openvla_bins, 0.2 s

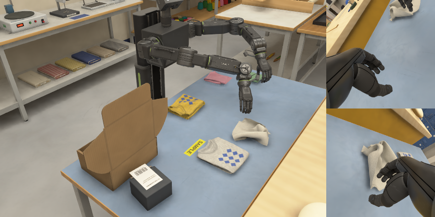R 428 1 1466, 3 83 55, 2 55 -84, 39, tips 12 13 104, 18 65 106, 3 64 106, -11 64 102, -23 66 92. L 563 -169 1648, 4 84 55, -26 -52 81, 35, tips 13 -16 105, 18 -63 106, 3 -63 105, -11 -64 102, -23 -65 91. Base. Camera 882, -4 -84 -55

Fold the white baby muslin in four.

128 140 118 130 147 140 119 128 128 128 128 128 128 128 128 128 128 128 128 128 128 128 128 128 128 128 128 128 109 128 128 128 128 128 128 128 128 128 128 128 128 128 128 128 128 128 128
